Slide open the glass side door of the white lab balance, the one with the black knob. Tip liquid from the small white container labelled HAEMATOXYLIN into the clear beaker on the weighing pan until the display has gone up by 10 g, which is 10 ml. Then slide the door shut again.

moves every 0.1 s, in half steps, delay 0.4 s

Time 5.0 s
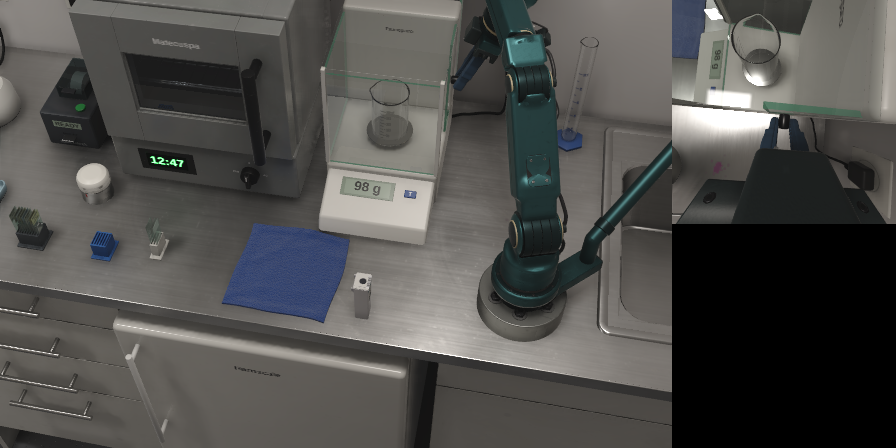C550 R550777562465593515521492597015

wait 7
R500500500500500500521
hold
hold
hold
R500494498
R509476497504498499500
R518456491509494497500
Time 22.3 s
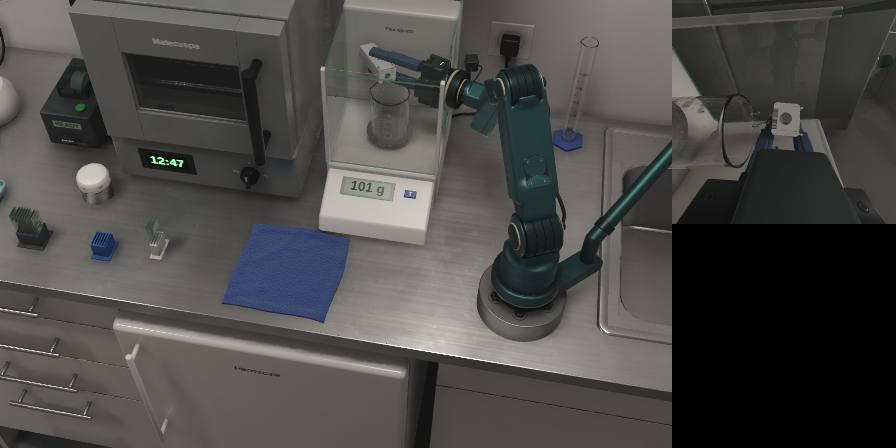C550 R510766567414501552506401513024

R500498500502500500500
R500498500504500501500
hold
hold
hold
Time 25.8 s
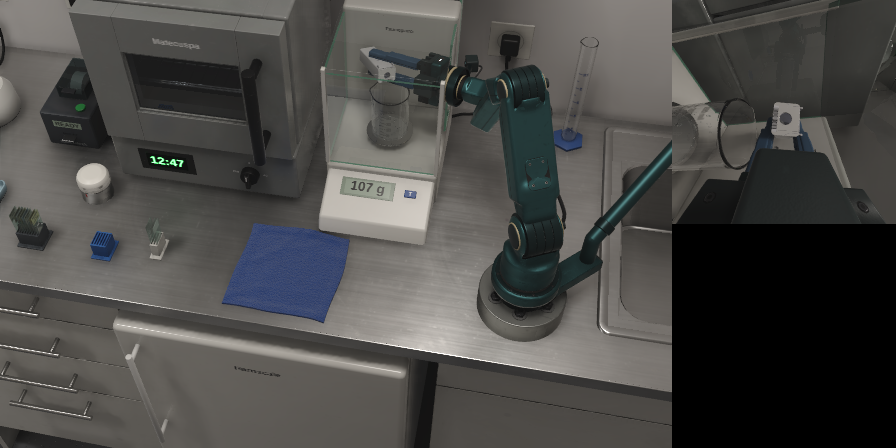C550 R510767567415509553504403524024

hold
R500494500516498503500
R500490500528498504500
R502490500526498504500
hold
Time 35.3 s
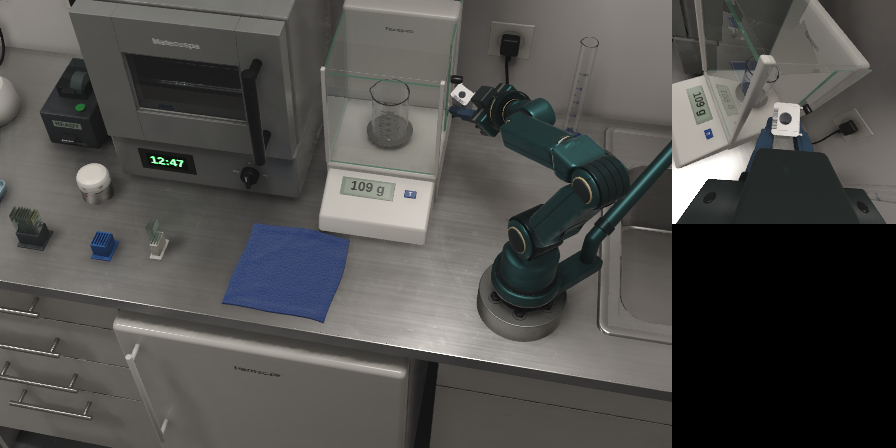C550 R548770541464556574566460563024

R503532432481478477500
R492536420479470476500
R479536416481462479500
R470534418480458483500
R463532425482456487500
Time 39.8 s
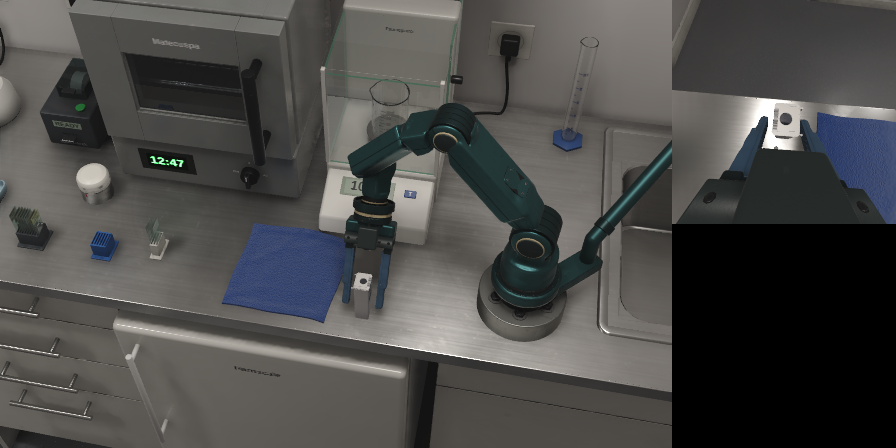C550 R503816468487581443402500522046

R550464569506534487500
R554476557506540485500
R551474538504542485500
R545460525503544484500
R540432516502542486500
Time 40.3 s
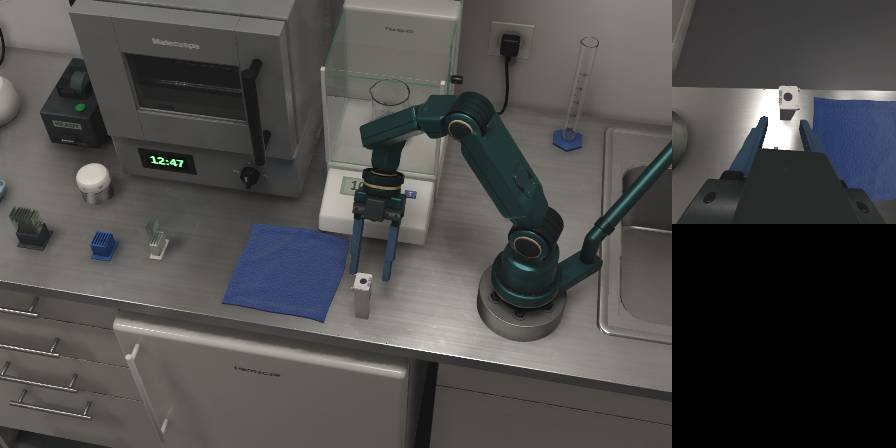C550 R508808478484582445405503531046

R542410519502540488500
R549402534506538491500
R561408552507536493500
R572424568511536492500
R582440580512536490500
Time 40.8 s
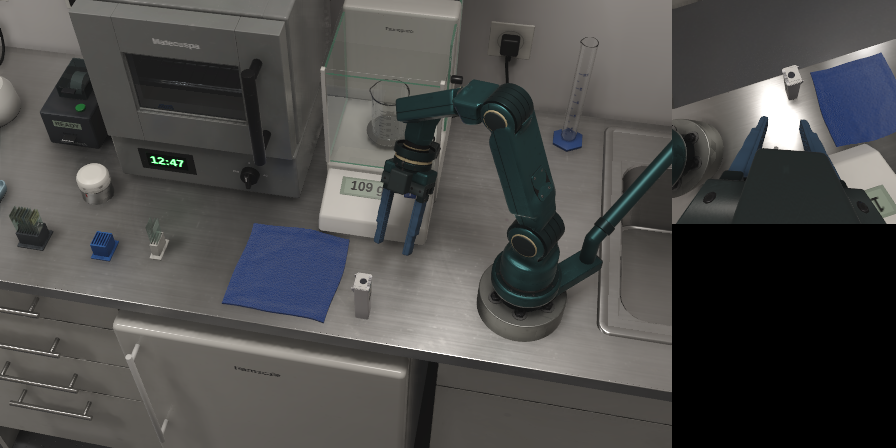C550 R517798486477586454420510559046

R590456583510538487500
R592466585510540487500
R588476583508540487500
R578484583506542487490
R567488590506544487500
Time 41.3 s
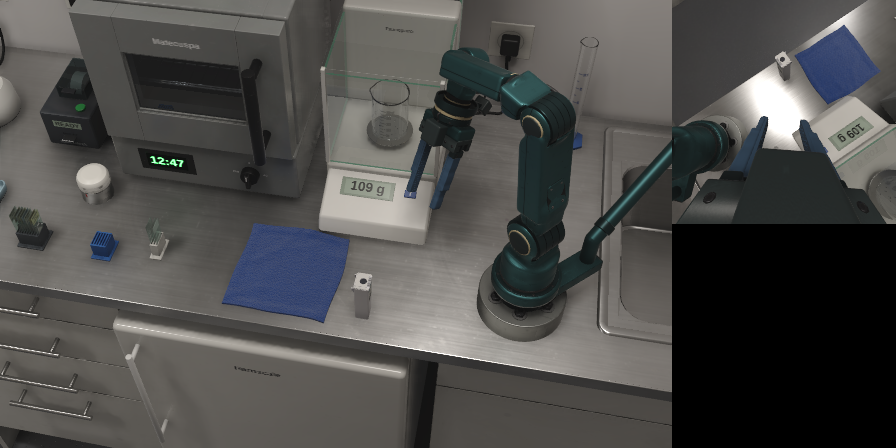C550 R531781499471590467440510579046

R553490598508544489500
R540486608509544493500
R530484616512544498500
R519482623514544500500
R512482627518544503500
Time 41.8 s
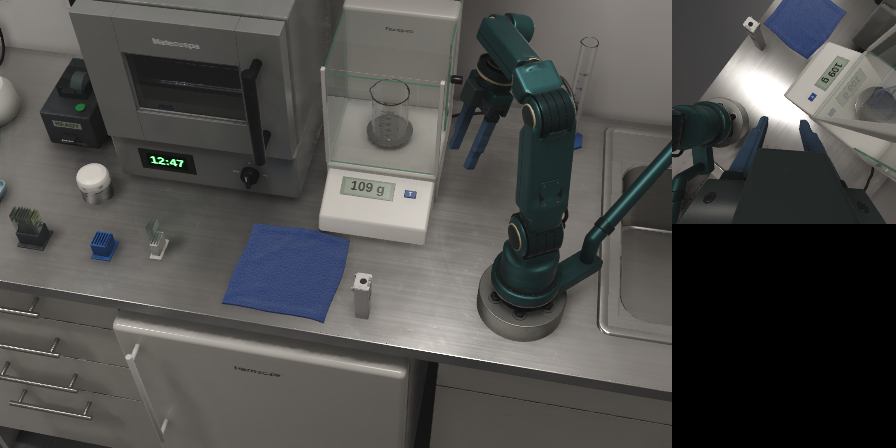C550 R548776517471594481468509594046

R504486630517542505500
R498492627519540509500
R490506612517534509500
R486518591515528508500
R486526563509518506500
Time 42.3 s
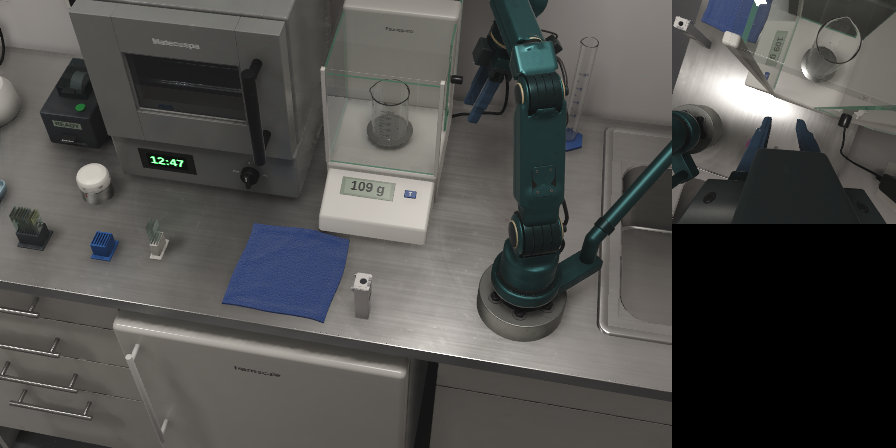C550 R553773541469595499500501600036

R488526537
R491518517504504501500
hold
hold
R500500500500500500477
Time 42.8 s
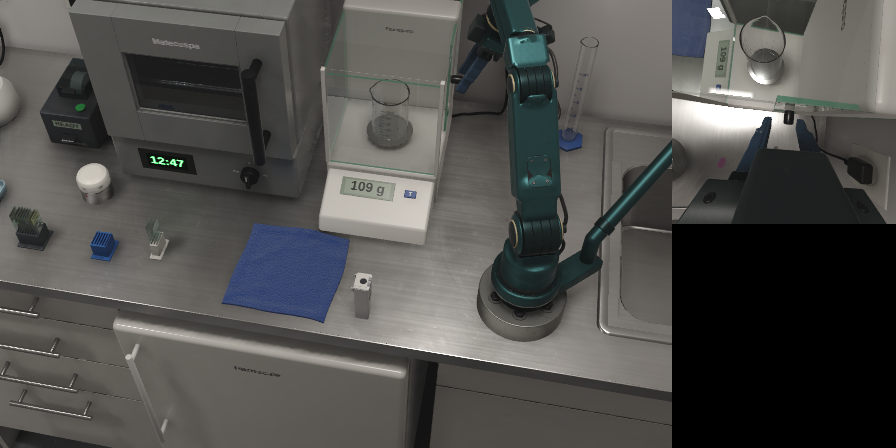C550 R551775561465593515521492597036

hold
hold
R500500500500500500496
hold
hold
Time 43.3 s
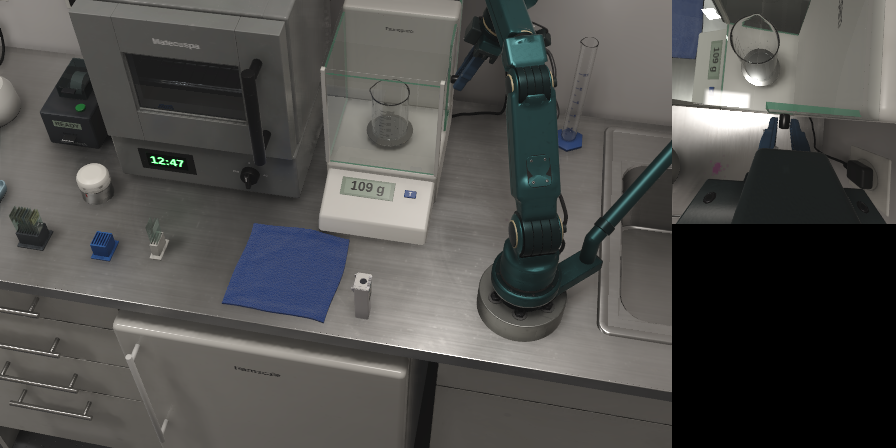C550 R550777562465592516522491597015

R497500483
R492500464
R484500435
R479500414
R477500403
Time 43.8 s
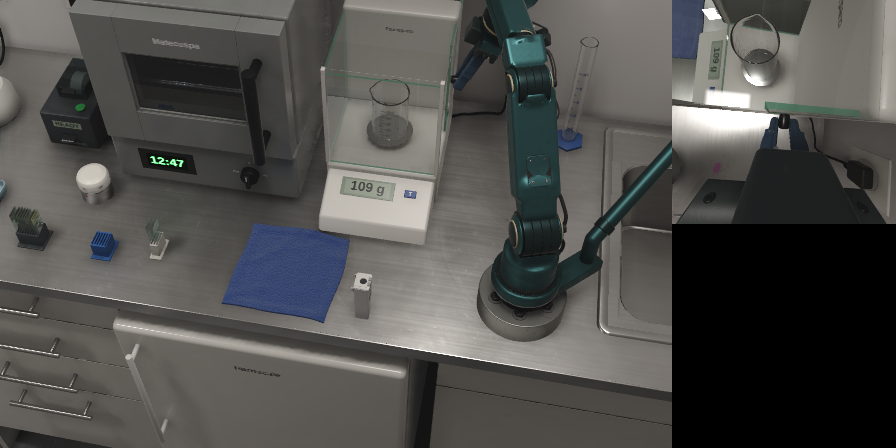C550 R550777562465592516522491597015

R478500407
R482500424
R487500443
R492500462
R494500475
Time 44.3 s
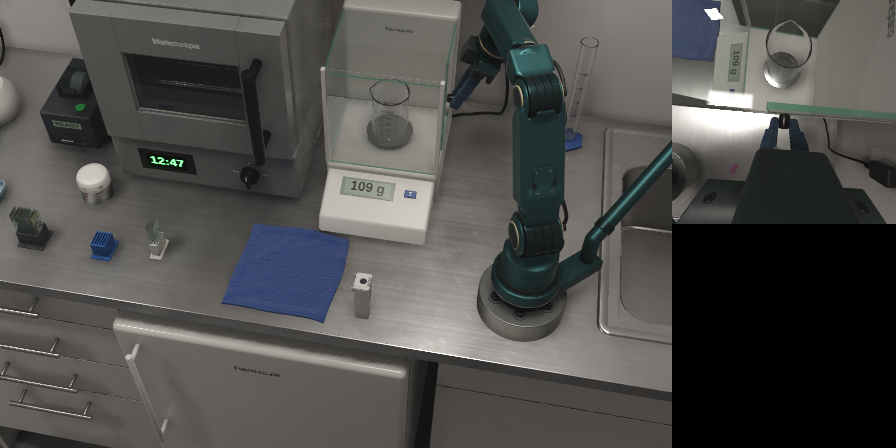C550 R547777548466592517522490597015

R495500483
R496500485
R498500489
R497500491
R499500494
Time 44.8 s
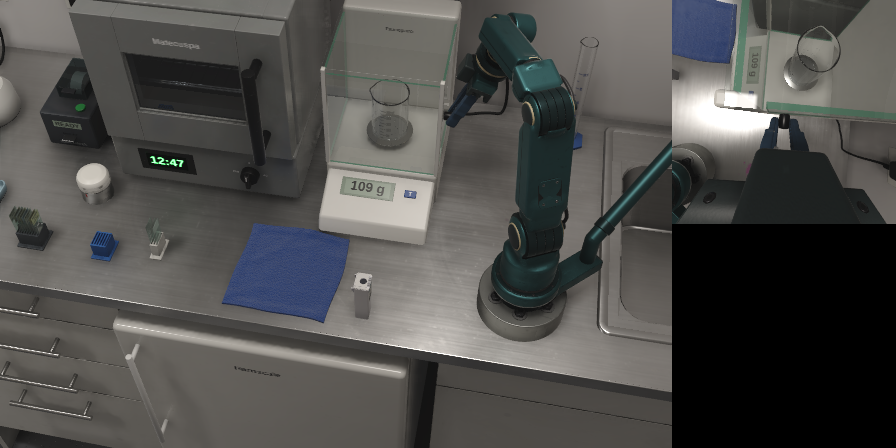C550 R545777538466592517522491597015

R499500494
R499500494
R497500491
R499500494
hold
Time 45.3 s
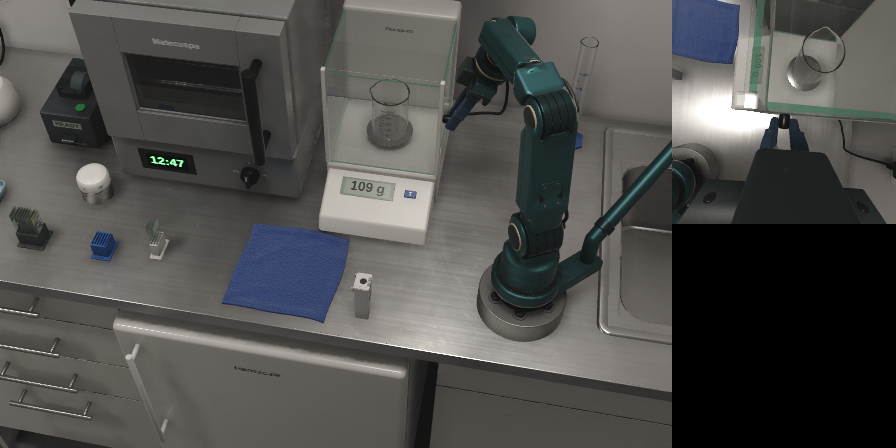C550 R544777537466592517522491597015

hold
R500500500500500500500
hold
hold
hold
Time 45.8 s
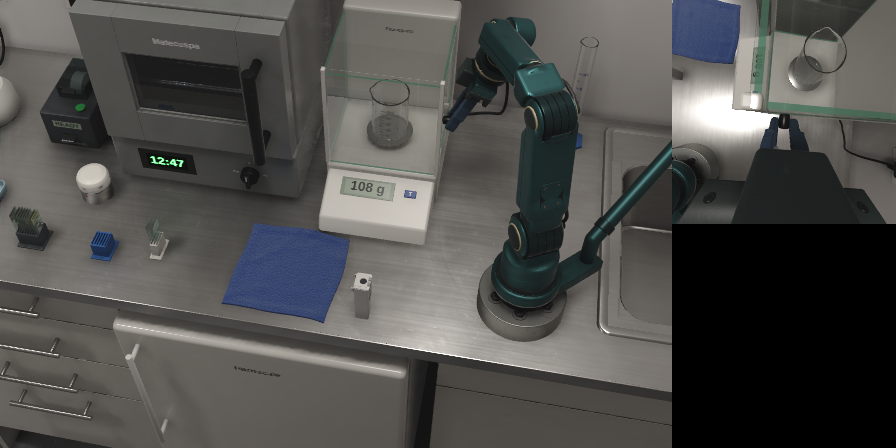C550 R544777536466592517522490597015

hold
hold
hold
hold
R500500500500500500513
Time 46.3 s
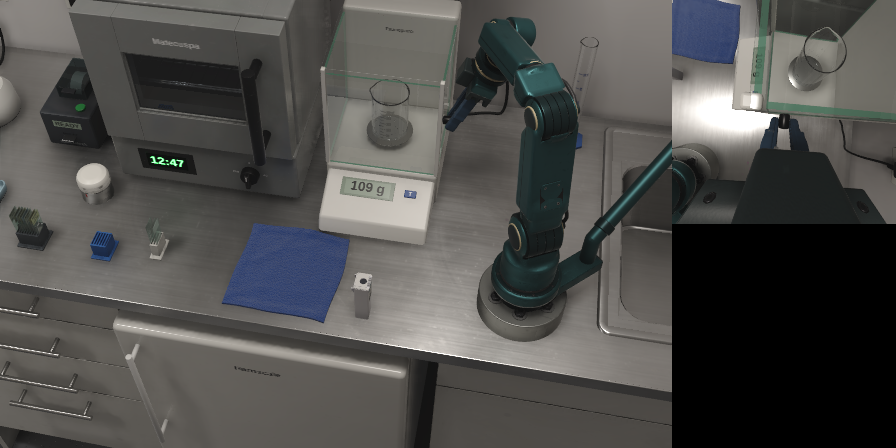C550 R544777536466592517522490597015

hold
hold
hold
R502496500500500500512
R507480495
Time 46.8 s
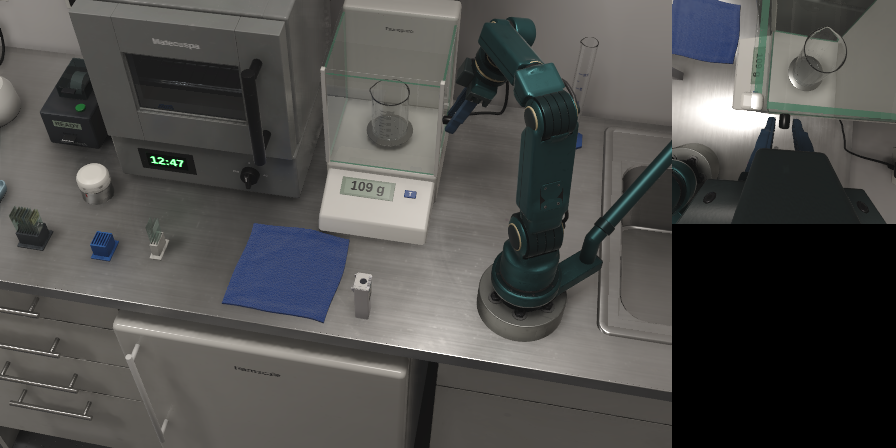C550 R544777536466592517522491597028

R516460488498500502520
R533436483
R550420480500500500520
R562414477
R564422478
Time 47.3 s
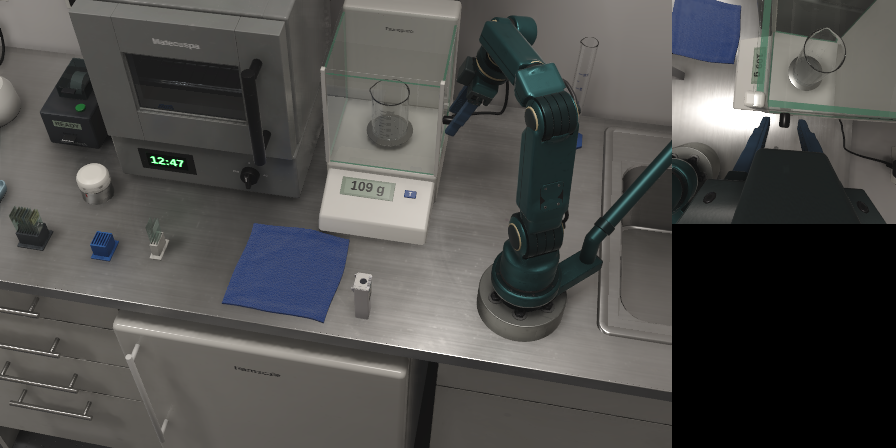C550 R545775535466592517522491597055

R545448483
R524476492498498500500
hold
hold
R500500500
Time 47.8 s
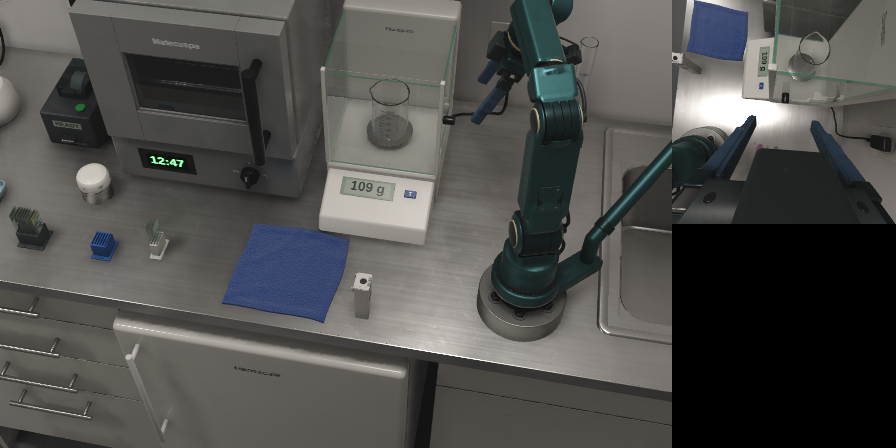C550 R556759531465592517522491597080

hold
hold
hold
hold
hold
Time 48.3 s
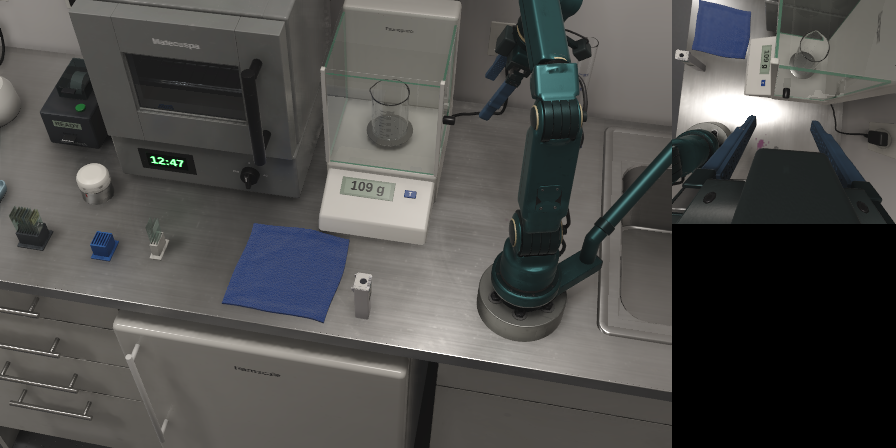C550 R557757531465592516521491597080

hold
hold
hold
hold
hold
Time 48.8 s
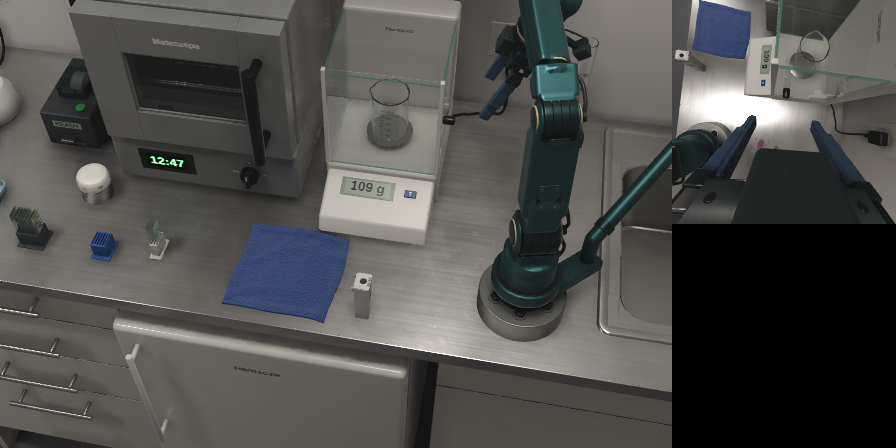C550 R557757531465592516521491597080

hold
hold
hold
hold
hold
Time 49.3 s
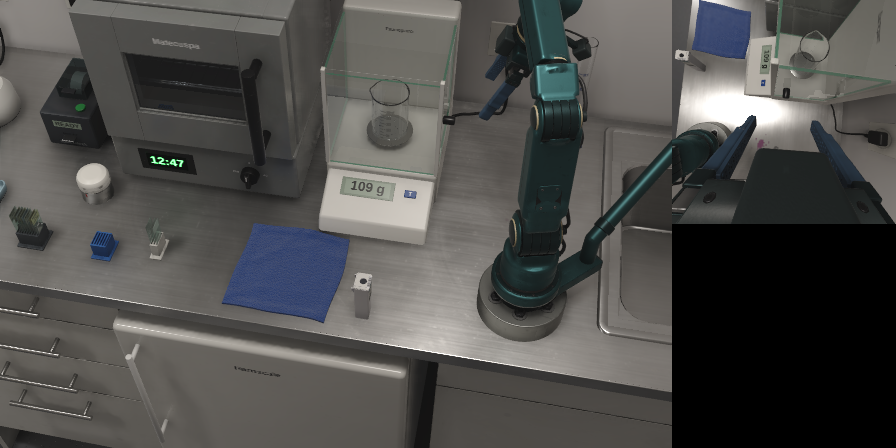C550 R557757531465592516521491597080

hold
